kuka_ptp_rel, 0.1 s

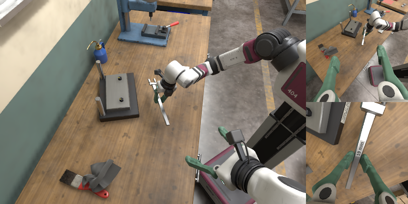R joints 6 39 113 30 -103 -62, 405 -433 98, 22 -17 -96, -94 24 -25, 19. L joints 74 12 54 -107 102 -39, 526 -42 414, -7 -81 -59, -97 -9 23, 100. Torso joints 846. Camera 762 72 900, -32 -51 -80, -84 54 0

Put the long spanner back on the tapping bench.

R: PTP_REL {A1 -1.13, A2 0.45, A3 0.88, A4 0.18, A5 0.28, A6 4.38}
R: GRIP(0.5)
L: PTP_REL {A1 0.04, A2 0.00, A3 -0.16, A4 -0.02, A5 -0.03, A6 -0.10}
